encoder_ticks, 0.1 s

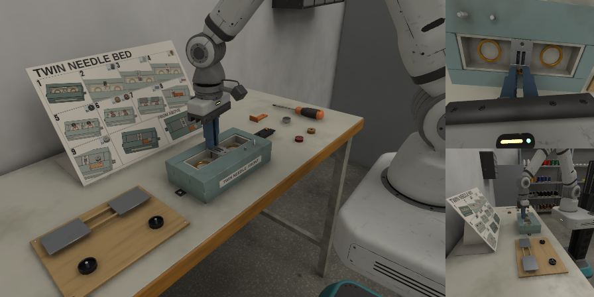R joints -20 24 115 0 40 -167, 502 159 874, 0 0 -100, -12 99 0, 9. Torso joints 436. Base. Camera 38 640 1229, 58 -65 -49, -76 -65 -4
1822,2327,3357,2048,2508,150,9,436,0,0,2048

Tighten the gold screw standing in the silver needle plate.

1822,2326,3358,2047,2505,147,5,436,0,0,2048
